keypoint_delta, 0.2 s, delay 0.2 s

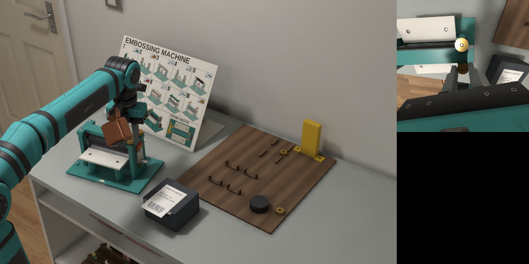R -233 952 1315, 0 100 0, 97 0 -24, 24. Base. Camera 1117, -2 58 81, 100 3 0

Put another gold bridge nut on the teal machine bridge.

R500501500484500502514500496 B500500500
